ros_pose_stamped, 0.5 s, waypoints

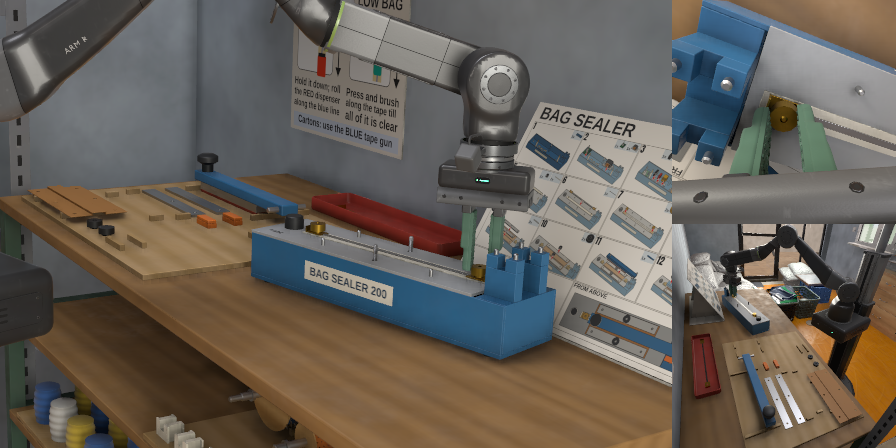R 508 -540 98, 0 0 -100, -39 92 0, 19. Base. Camera -607 -1275 461, 73 64 -24, 67 -75 4
pose: {position: {x: 0.5082, y: -0.5396, z: 0.0977}, orientation: {x: -0.201, y: 0.980, z: 0.000, w: 0.000}}
gripper: {position: 0.0194}
base: {forward: 0.0000, left: 0.0000, turn_left: 0.000}

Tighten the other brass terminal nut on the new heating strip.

pose: {position: {x: 0.5070, y: -0.5388, z: 0.0975}, orientation: {x: 0.344, y: 0.939, z: -0.001, w: 0.001}}
gripper: {position: 0.0004}
